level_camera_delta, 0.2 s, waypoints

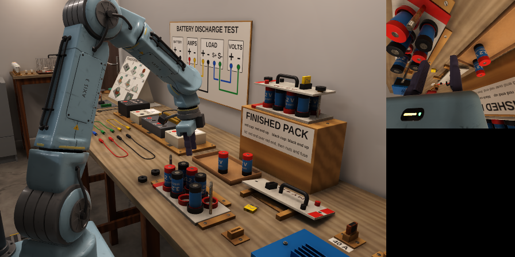R 1 348 953, 13 99 -3, 23 0 97, 43. Camera 467, 0 29 96, 100 0 0

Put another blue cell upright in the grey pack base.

R555507542502500508501
